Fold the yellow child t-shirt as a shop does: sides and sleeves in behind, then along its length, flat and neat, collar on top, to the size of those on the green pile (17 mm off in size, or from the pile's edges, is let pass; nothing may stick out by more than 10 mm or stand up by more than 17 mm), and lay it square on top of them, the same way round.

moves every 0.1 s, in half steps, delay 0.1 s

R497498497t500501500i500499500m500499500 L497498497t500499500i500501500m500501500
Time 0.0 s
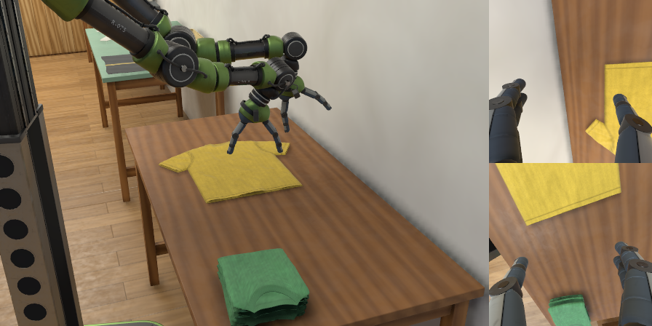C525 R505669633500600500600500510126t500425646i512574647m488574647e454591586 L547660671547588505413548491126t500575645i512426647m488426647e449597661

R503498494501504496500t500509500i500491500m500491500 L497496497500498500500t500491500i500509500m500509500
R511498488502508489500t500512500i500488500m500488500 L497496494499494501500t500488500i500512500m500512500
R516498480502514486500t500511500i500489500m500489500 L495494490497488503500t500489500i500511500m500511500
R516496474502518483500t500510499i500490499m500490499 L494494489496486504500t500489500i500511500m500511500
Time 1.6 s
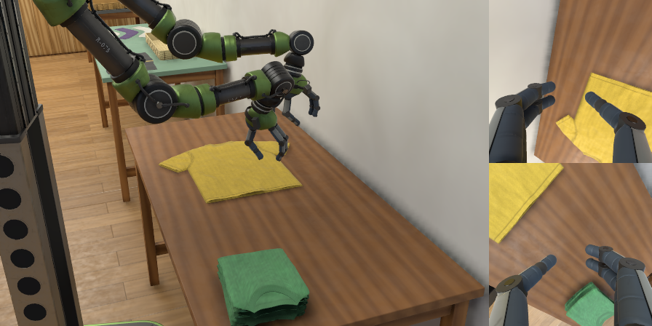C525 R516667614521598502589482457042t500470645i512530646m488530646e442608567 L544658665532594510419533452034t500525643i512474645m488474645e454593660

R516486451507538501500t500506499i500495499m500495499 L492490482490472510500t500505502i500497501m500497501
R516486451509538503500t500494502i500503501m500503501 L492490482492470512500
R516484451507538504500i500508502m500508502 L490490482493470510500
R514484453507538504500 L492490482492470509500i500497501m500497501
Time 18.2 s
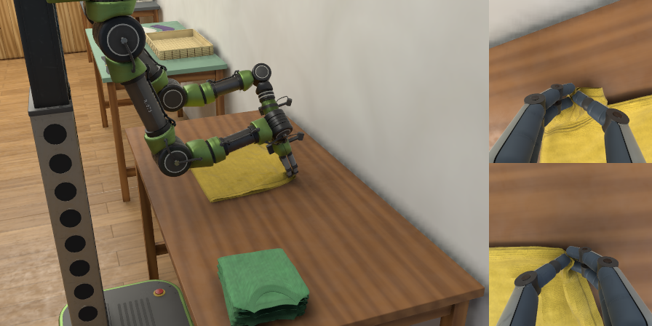C525 R535711675533594511531500405000t500492644i512503646m488504645e443668619 L530704743536593512496514401000t500511644i512498647m488498645e429659728

R484488493508500474500 L466470490506500476500
R483488492508500474500 L463470487506500476500
R481490493509500476500 L460472487506500476500
R480490495508500477500 L456474486508500477500
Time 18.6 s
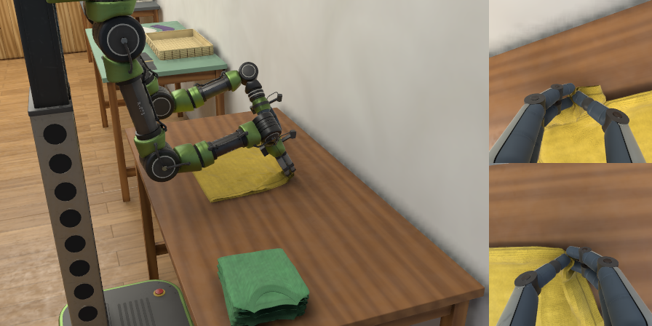C525 R533709674547587516531500405000t500492644i512503646m488504645e432671615 L525698741549586516498519402000t500511644i512498647m488498645e415666724

R480490495508500477500 L454474484508500477500
R479490494508500477500 L451476484508500477500
R479490494508500477500 L450478483508500477500
R477492492508500477500 L447482483506500479500
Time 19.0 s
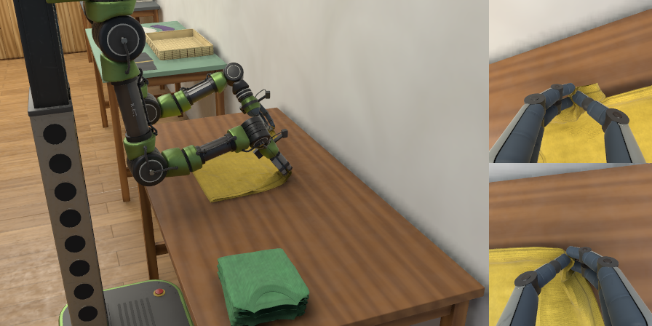C525 R530708674557580519531500405000t500492644i512503646m488504645e425672612 L519695739558579519501523403000t500511644i512498647m488498645e406669721

R477492492508500477500 L446484482506500479500
R476494491506500479500 L446486482506500479500
R476494491506500479500 L443490482507500481500
R476496491505500480500 L443494482507500481500
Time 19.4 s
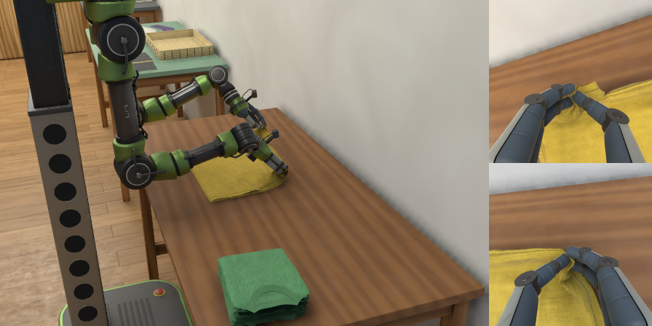C525 R527706672567571522531500405000t500492644i512503646m488504645e415672608 L509691736568570522504527404000t500511644i512498647m488498645e390672716

R477496492507500481500 L443496482507500481500
R477496492505500483500 L444500480505500483500
R477498492505500483500 L446502482505500483500
R477500492505500483500 L446506482505500486500
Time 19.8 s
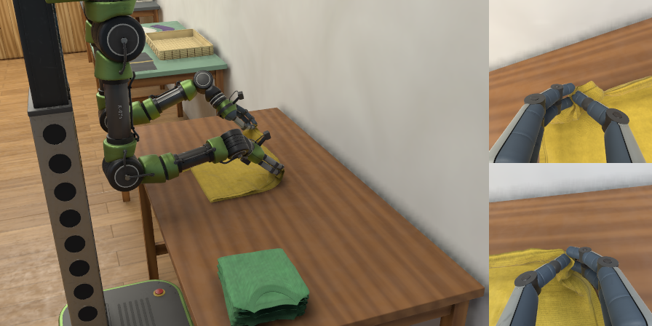C525 R523705671574562525531500405000t500492644i512503646m488504645e408672604 L501691733575562524507529405000t500511644i512498647m488498645e376672711

R477502492505500486500 L447508483505500486500
R479502494505500486500 L449510485504500487500
R480502492504500487500 L451514484504500487500
R481504493502500489500 L456516486502500489500
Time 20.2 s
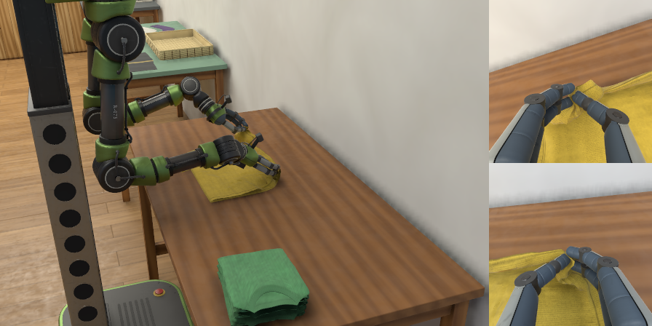C525 R520705670579556526532500405000t500492644i512503646m488504645e404671602 L493692731579556525508531405000t500511644i512498647m488498645e366671709

R483504492504502490500 L457518487504500490500
R484506493503502491500 L460520487504500490500
R486506495503500491500 L464522488503500491500
R486508495503500491500 L467524488503500491500
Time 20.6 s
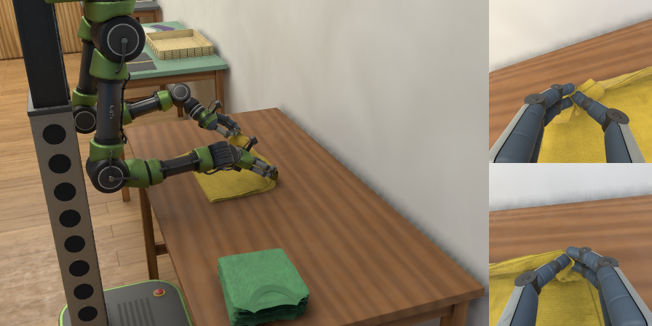C525 R518706669582550527531500405000t500492644i512503646m488504645e400670600 L486695728583550527511533406000t500511644i512498647m488498645e355667705

R487508496 L470524491
R487508496503500494500 L473526491503498494500
R490506496503500494500 L476524494
R491508497 L479526494501500496500
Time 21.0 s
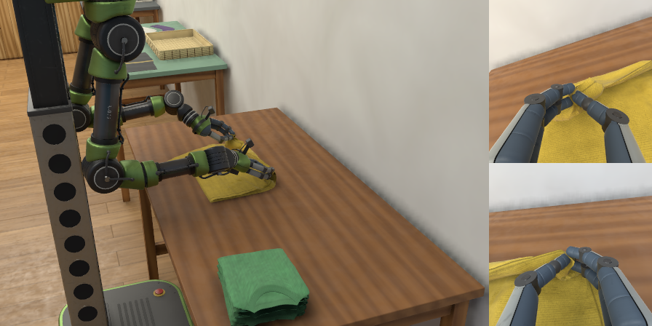C525 R516708669584547527531500405000t500492644i512503646m488504645e398669599 L481699727584547527512533406000t500511644i512498647m488498645e349665704

R493508496501500496500 L483524495501500496500
R493508499 L486526495
R494508497 L487526496
R496508499500500497500 L490524496500500497500
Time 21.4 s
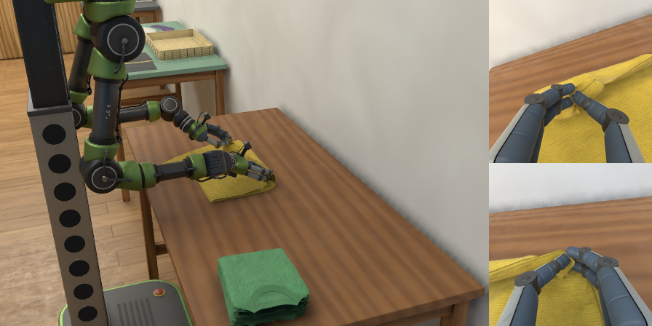C525 R515709668585545528531500405000t500492644i512503646m488504645e397669598 L479703726585545528513534407000t500511644i512498647m488498645e347664703

R496508499 L491524497
R497506500 L493522499
R497506500501500499500 L496520499
R499506499 L496520499
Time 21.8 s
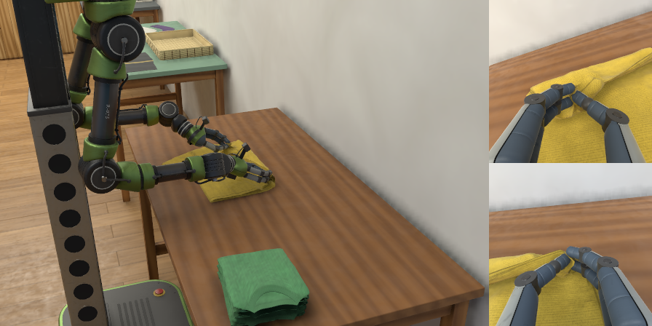C525 R514710668585544528531500405000t500492644i512503646m488504645e396669598 L477707725585544528513533407000t500511644i512498647m488498645e346664703

R499506499 L499516499
L499512499
hold
hold
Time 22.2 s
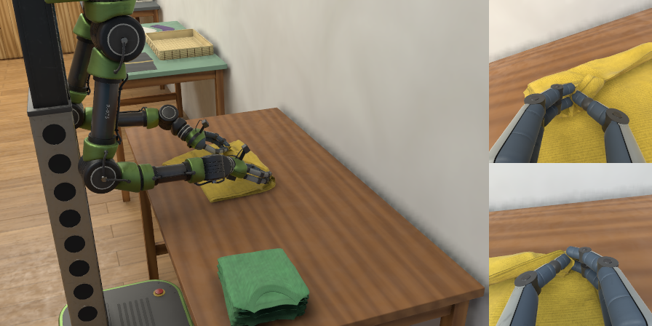C525 R514711668585544528531500405000t500492644i512503646m488504645e396669598 L477710725585544528513534407000t500511644i512498647m488498645e346664703

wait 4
R501500501 L501500501
hold
hold
hold
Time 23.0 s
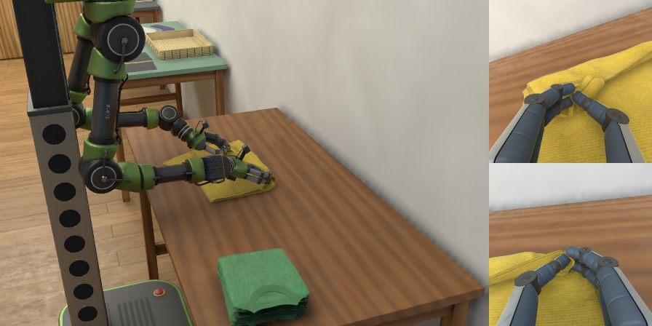C525 R514711668586544528531500405000t500492644i512503646m488504645e397669598 L477710725585544528513533407000t500511644i512498647m488498645e346664703

hold
R500498500 L500496500501500499500
R500496500500500497500 L500492500501500496500
R500494500501500496500 L501490501503500494500
R500492500503500494500 L501488501503500494500
R503492500503500494500 L506488503503500494500
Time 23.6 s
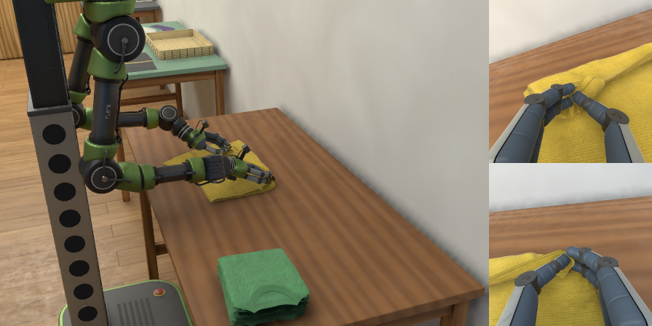C525 R514711668586542528531500405000t500492644i512503646m488504645e396669598 L478709726586542528514534407000t500511644i512498647m488498645e346664703

R504492501501500493500 L509486503501500493500
R507492501501500493500 L514488505501500493500
R509494503501500493500 L516488507501500493500
R511494502503500494500 L519492507503500494500
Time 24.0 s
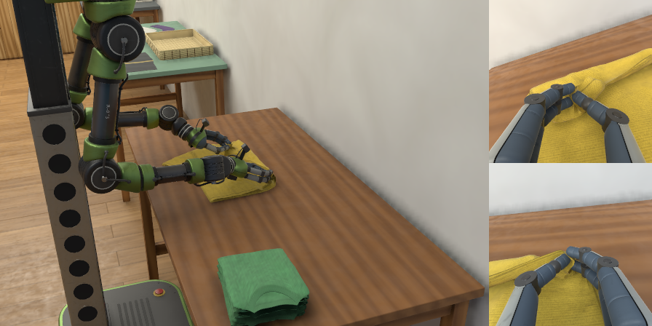C525 R515709669588539528531500405000t500492644i512503646m488504645e397669598 L479707726588539528515534407000t500511644i512498647m488498645e347664703

R511496502503500494500 L520494508503500494500
R511498502503500494500 L520498508
R510502501 L519502507501500496500
R510502501501500496500 L516506507
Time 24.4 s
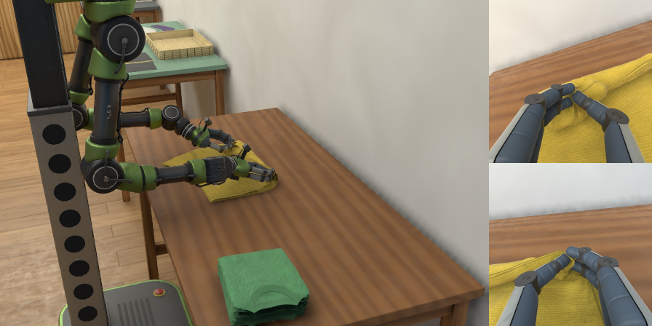C525 R517709669589536529531500405000t500492644i512503646m488504645e398670599 L483706728589536529516535408000t500511644i512498647m488498645e349665704

R508504500 L514508505
R507504501 L510508504
R504506501 L506510503
R501504501 L504510501501500499500
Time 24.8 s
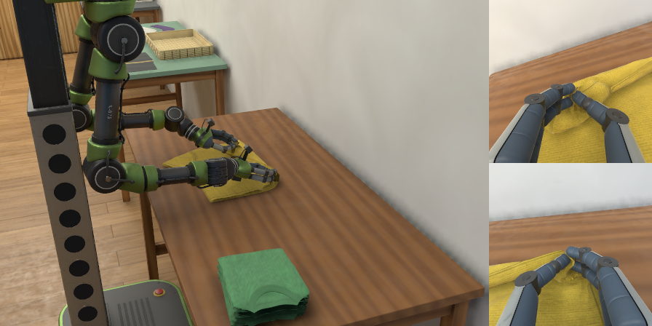C525 R519709669589534529531500405000t500492644i512503646m488504645e399670600 L485707728589535529516535408000t500511644i512498647m488498645e351666704

R500504500 L503510500
hold
hold
hold
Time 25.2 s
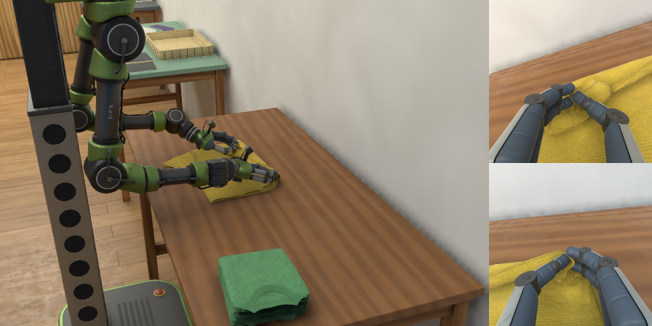C525 R519710669589534529531500405000t500492644i512503646m488504645e400670600 L486709729589534529516536408000t500510644i512498647m488498645e352666704

hold
L501494501
R500498500 L503488503
L506482503
R501496501 L504480501
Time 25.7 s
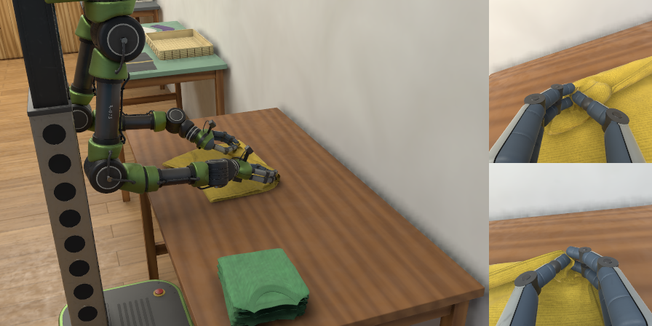C525 R519710669589534529531500405000t500492644i512503646m488504645e400670600 L486708729589534529516536408000t500510644i512498647m488498645e352666704

R501494501 L507478501
L507476501
R501494501 L509474503
R501494501 L509474503
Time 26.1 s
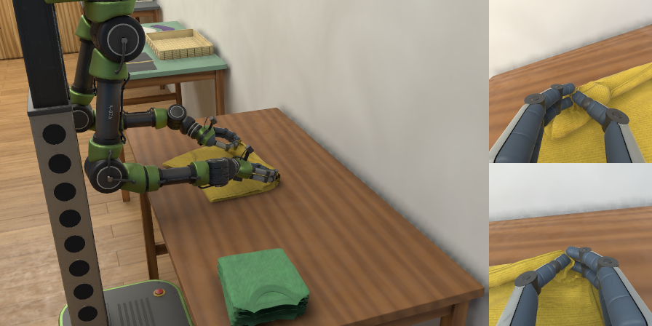C525 R520710670589534529531500405000t500492644i512503646m488504645e400670600 L487705729589534529517536408000t500510644i512498647m488498645e353667705

R501492501 L511472502
R501492501 L511470502
R503492503 L514470502
R503494503 L516468504
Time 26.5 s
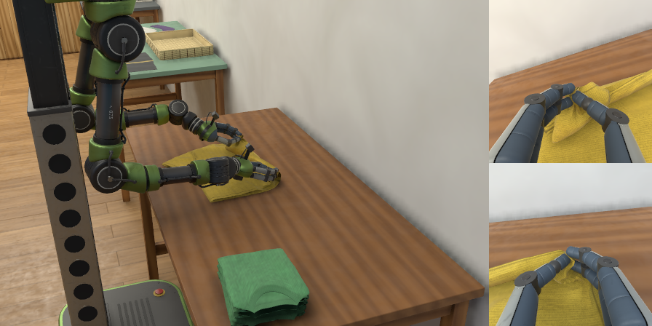C525 R520709670589535529531500405000t500492644i512503646m488504645e400670600 L489700730589534529516536408000t500510644i512498647m488498645e354667705

R503494503 L519466504
R504492501 L520468505
R506492503 L521468506499500501500
R506492503 L526468508
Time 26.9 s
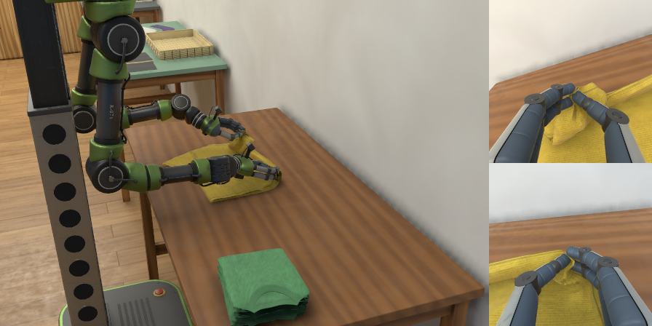C525 R521708670589535529531500405000t500492644i512503646m488504645e401670600 L492695730589534529516536408000t500511644i512498647m488498645e356668706

R506494503 L529470508497500503500
R506494503 L531476508
R506494503 L533480509499500504500
R506496503 L536486509
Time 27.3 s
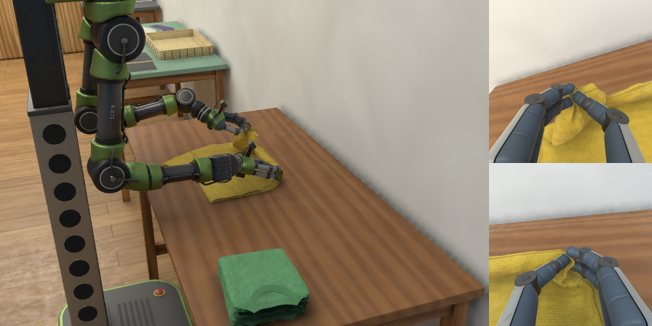C525 R522707671589534529531500405000t500492644i512503646m488504645e402670601 L497691732589536529516535408000t500511644i512498647m488498645e361669707

R506496503 L537492510499500504500
R506498503 L539500512499500504500
R504500501 L540506513499500504500
R503502500 L539512512499500504500
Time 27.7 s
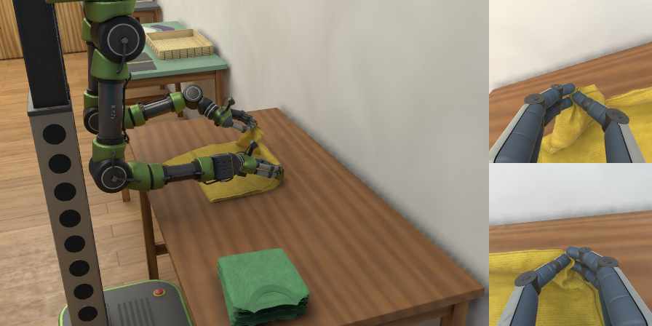C525 R523706672589534529531500405000t500492644i512503646m488504645e403671601 L503690734588538529515535407000t500511644i512498647m488498645e368671709

R501502501 L533518509499500504500
R500502500 L526520508
R499504499 L516522504
R497504497501500499500 L506522503
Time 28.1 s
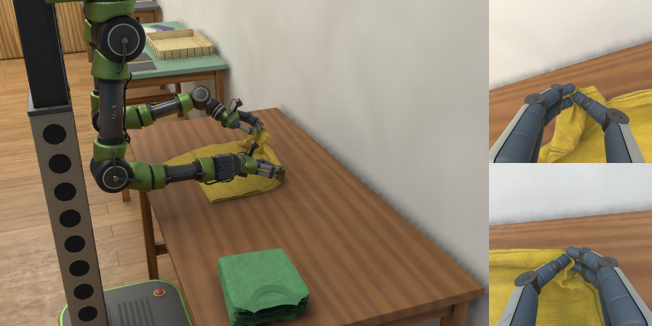C525 R524707672589534529531500405000t500492644i512503646m488504645e403671602 L509694735587540528514534407000t500511644i512498647m488498645e376672711

R494504497 L493520499500500497500
R494504497 L484518496
R491504497 L474518492500500494500
R490504496500500497500 L467516491501498493500
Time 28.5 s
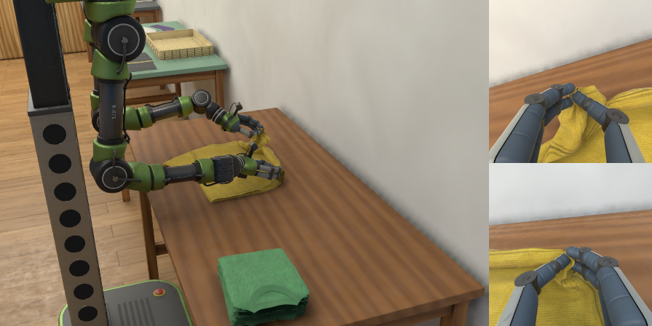C525 R523708671589534529531500405000t500492644i512503646m488504645e403671602 L508697735587539528515534407000t500511644i512498647m488498645e375672711

R490504496 L461516488501498493500
R489504495 L459516489501498493500
R490504496501500499500 L459516489501500493500
R490504496 L459516489501500493500
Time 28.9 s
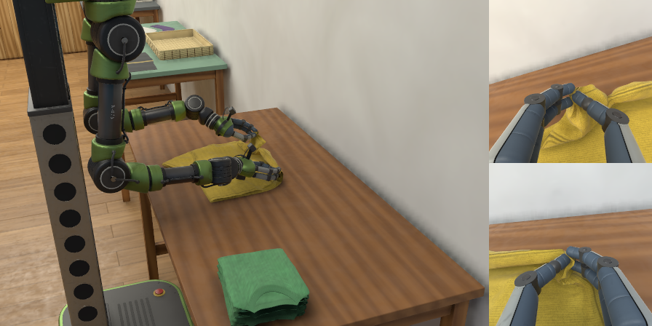C525 R522709671590533529531500405000t500492644i512503646m488504645e402670601 L503700733589536529517534407000t500511644i512498647m488498645e368671709

R490504496 L460516490501500493500
R490504496 L461516488500500494500
R490504496 L466518490
R490504496500500497500 L466518490500500497500
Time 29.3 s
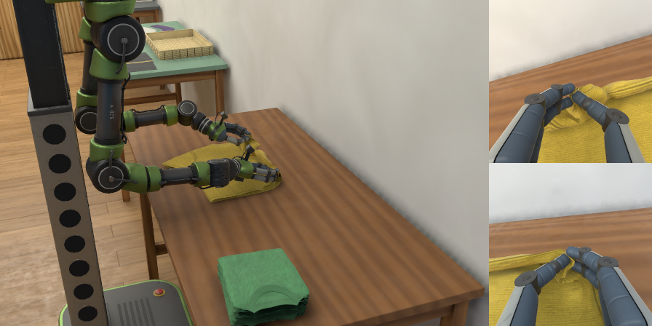C525 R520710670590532529531500405000t500492644i512503646m488504645e401670600 L496703732590533529518534407000t500510644i512498647m488498645e360669707

R491506497 L470518491500500497500
R491506497 L471518492500500497500
R493504496 L474518492
R493504496 L477518492
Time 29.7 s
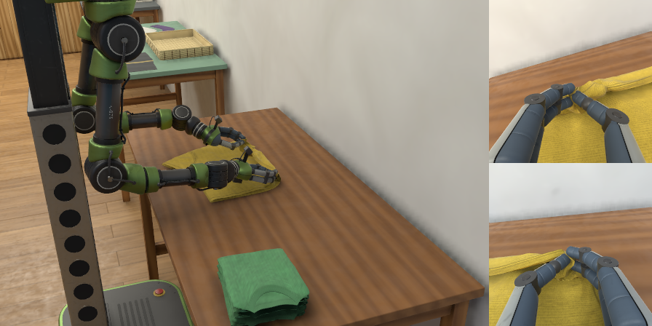C525 R519711670590532529531500405000t500492644i512503646m488504645e400670600 L492705730590532529518533407000t500510644i512498647m488498645e357668706

R493504496 L477518492
R494504497 L480518492499500499500
R494504497 L481516493
R494504497501500499500 L483516495
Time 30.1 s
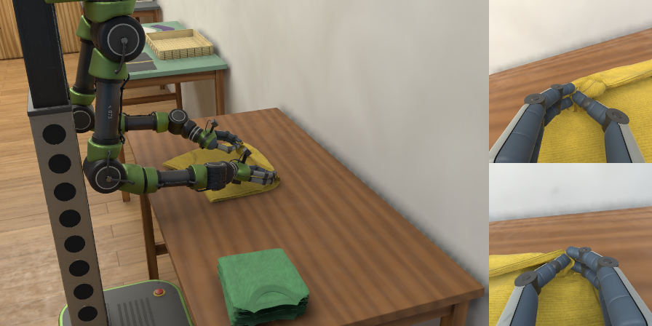C525 R518711669590531529531500405000t500492644i512503646m488504645e399670600 L488708729590531529518533407000t500510644i512498647m488498645e354667705

R494504497 L483514495
R494504497 L483514495
L486512495
R496502499 L487512496
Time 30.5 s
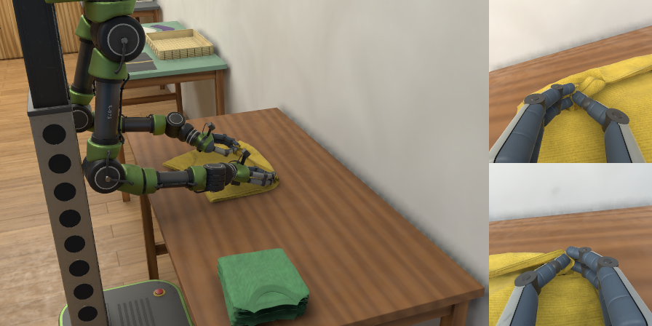C525 R517712669590531530531500405000t500492644i512503646m488504645e399670599 L485711728591531529519533407000t500510644i512498647m488498645e352666704

L491508497
hold
hold
hold
hold
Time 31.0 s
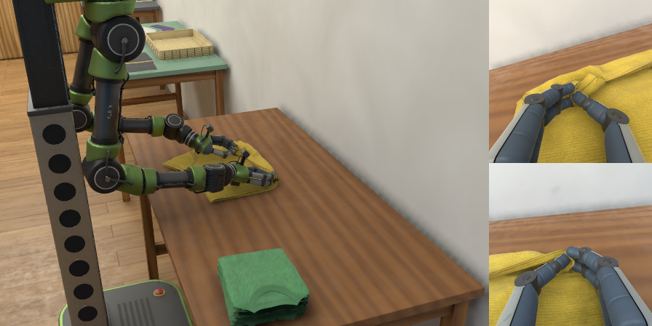C525 R517712669590531530531500405000t500492644i512503646m488504645e398670599 L484712728591531529519533407000t500510644i512498647m488498645e351666704

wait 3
Rt500528482i500478487m500478487 L499498499t500471483i500524485m500521488
Rt500517491i500489494m500488494 Lt500482491i500512492m500510494
Rt500502499i500503499m500502499 Lt500496499i500496498m500496499
Rt500495501i500510501m500508501 Lt500503502i500490500m500490501
Rt500494501i500510501m500509501 Lt500504502i500490500m500490501
Rt500493501i500509501m500508501 Lt500505502i500492500m500492501
Rt500496501i500504501m500504501 Lt500503501i500496501m500497501
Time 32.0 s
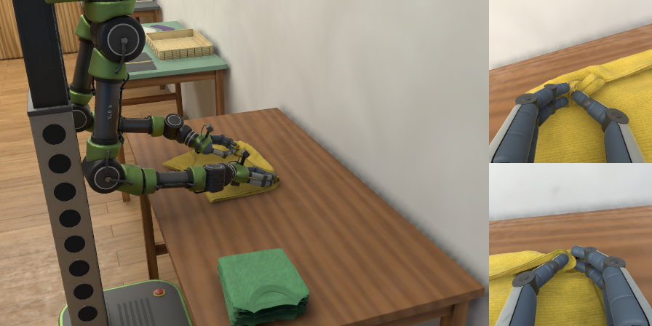C525 R517712669590531530531500405009t500487645i512512646m488512646e398670599 L484712728591531529519533407009t500513646i512488646m488487646e351666704

Rt500499500i500501500m500501500 Lt500501500i500499500
Rt500501500i500499500m500499500 Li500501500m500501500
Rt500508497i500494498m500494498 Lt500499500
R496498499t500513495i500490496m500490496 L497498500
R493498499t500513494i500489496m500489496 L494498497
R490498496t500507497i500493498m500493498 L490498496
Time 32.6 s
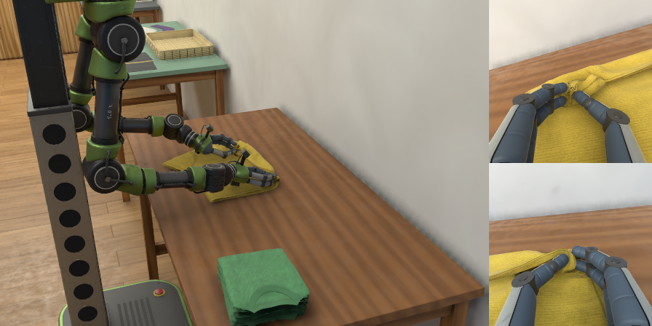C525 R517712669590531530531500405002t500491643i512510645m488510645e398670599 L484712728591531529519533407010t500514646i512487646m488487647e351666704

R487500496499500501500t500503499i500497499m500497499 L487498496
R484500493t500501500i500499500m500499500 L484498496499500501500
R481498493499500504500t500500501i500501500 L483498495499500504500
R479496494t500499501i500501501m500500501 L481496493
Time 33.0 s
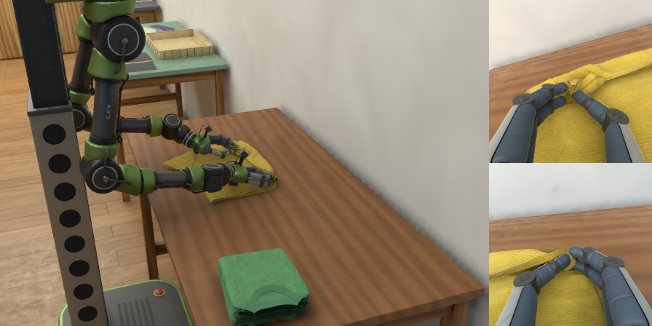C525 R515712668590532529531500405000t500492643i512507645m488509645e396669598 L482712727590532529518532407009t500513646i512487646m488487647e349665703

R479494494499500504500t500498501i500502501m500501501 L477494492499500504500
R477496492497500506500 L476494491497498506500
R474494492499500507500 L473494491499498507500
R473492491497500509500t500499501 L473492491497500509500
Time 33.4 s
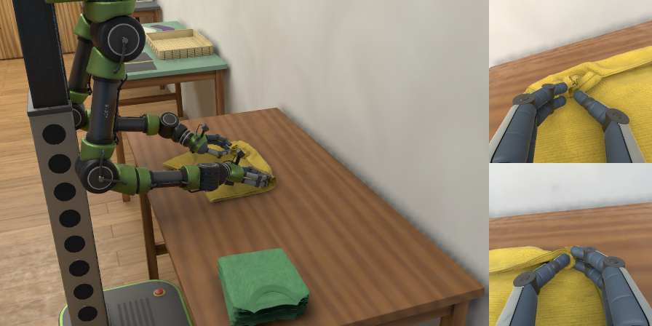C525 R512712667589534529531500405002t500490644i512509646m488509646e394668597 L479711726589534529518532407009t500513646i512487646m488487647e347664703

R471490492497500509500 L470492491497500509500
R470488491496500510500 L470488491496500510500
R471486492498500511500 L470488491496500510500
R473486491498500511500 L470488491498500511500
